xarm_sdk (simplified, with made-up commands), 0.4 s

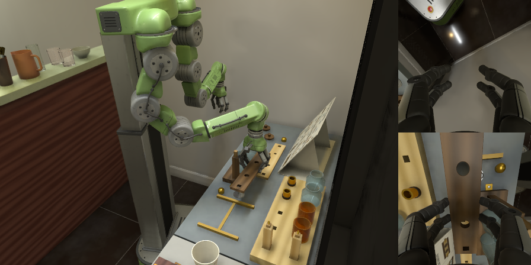R 398 -80 97, -1 -5 -100, -94 35 -1, 52, tips 19 -34 146, 18 34 146, -18 34 146, -18 -34 146. L 169 529 64, 0 0 -100, -68 74 0, 51, tips 19 34 146, 18 -34 146, -18 -34 146, -18 33 146. Base. Camera 410 -1109 878, -20 84 -51, 98 19 -6
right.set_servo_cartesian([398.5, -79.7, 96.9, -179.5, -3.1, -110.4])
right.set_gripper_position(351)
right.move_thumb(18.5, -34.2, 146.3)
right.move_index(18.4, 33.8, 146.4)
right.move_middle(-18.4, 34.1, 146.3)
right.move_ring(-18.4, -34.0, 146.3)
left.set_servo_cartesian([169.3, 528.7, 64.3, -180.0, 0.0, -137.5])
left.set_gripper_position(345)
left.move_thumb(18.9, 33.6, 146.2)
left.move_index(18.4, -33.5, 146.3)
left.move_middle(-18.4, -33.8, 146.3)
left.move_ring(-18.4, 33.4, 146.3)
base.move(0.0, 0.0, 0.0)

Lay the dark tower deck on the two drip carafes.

right.set_servo_cartesian([382.2, 3.9, 156.7, -180.1, -1.9, -109.2])
right.set_gripper_position(250)
right.move_thumb(18.5, -10.6, 139.6)
right.move_index(18.4, -0.8, 134.6)
right.move_middle(-18.4, 0.6, 135.4)
right.move_ring(-18.4, -0.6, 135.5)
left.set_servo_cartesian([169.3, 528.4, 64.4, -180.0, 0.1, -137.5])
left.set_gripper_position(346)
left.move_thumb(18.9, 33.3, 146.1)
left.move_index(18.4, -33.4, 146.4)
left.move_middle(-18.4, -33.8, 146.4)
left.move_ring(-18.4, 33.6, 146.4)
base.move(0.1, 0.0, 0.0)
